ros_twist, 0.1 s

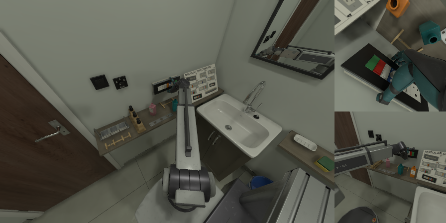R 695 -447 208, 99 -11 -3, -3 0 -100, 93, tips 14 -13 120, 22 108 116, 4 108 121, -12 108 118, -28 101 99. Base. Camera 17 120 770, 55 -43 -72, -62 -79 0

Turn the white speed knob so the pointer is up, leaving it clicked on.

twist: {linear: {x: 0.000, y: 0.000, z: 0.000}, angular: {x: 0.00, y: 0.00, z: 0.00}}
gripper: {position: 0.093}
thumb: {thumb_x: 0.006, thumb_y: 0.012, thumb_z: 0.007}
index: {index_x: 0.000, index_y: 0.000, index_z: 0.000}
middle: {middle_x: 0.000, middle_y: 0.000, middle_z: 0.000}
ring: {ring_x: 0.000, ring_y: 0.000, ring_z: 0.000}
little: {little_x: 0.000, little_y: 0.000, little_z: 0.000}
cmd_vel: {linear: {x: 0.000, y: 0.000}, angular: {z: 0.00}}
